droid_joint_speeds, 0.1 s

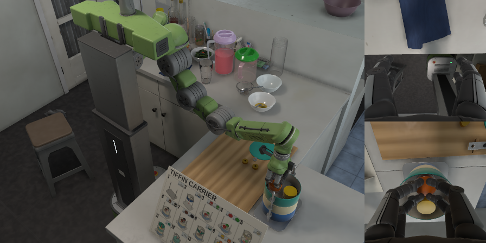R joints 94 35 28 54 112 157 18, 46 -750 158, 0 -1 -100, 100 1 0, 3, tips 19 -9 145, 18 10 144, -18 9 145, -18 -10 145. L joints 10 -25 90 53 71 -161 151, 459 265 151, 0 0 -100, 0 -100 0, 126, tips 18 74 147, 18 -74 147, -18 -74 147, -18 74 147. Torso joints 700. Base. Camera -818 -1088 1253, 54 52 -66, 66 -75 -5

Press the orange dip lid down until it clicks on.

[0.00, -0.02, 0.01, 0.01, 0.00, 0.00, -0.01, 0.88, 0.000, -0.017, 0.008, 0.000, 0.019, 0.007, 0.000, 0.000, 0.000, 0.000, -0.009, 0.004, 0.00, 0.00, 0.01, 0.00, 0.00, 0.00, 0.00, 0.00, 0.000, 0.000, 0.000, 0.000, 0.000, 0.000, 0.000, 0.000, 0.000, 0.000, 0.000, 0.000, -0.002, 0.000, 0.000, 0.00]
